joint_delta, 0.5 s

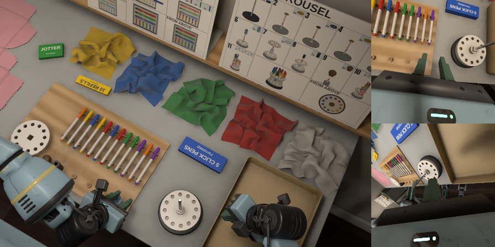R joints 122 31 -80 63 -65 88 -142, 625 -159 170, -10 51 -86, -11 -86 -50, 0. L joints 144 25 -117 127 59 -76 113, 500 97 100, 61 5 -79, 8 -100 0, 30. Torso joints 353. Base. Camera 406 -198 1163, 33 26 -91, 62 -79 0

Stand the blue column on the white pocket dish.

R501500500500500501500501 L510546480543476510494500
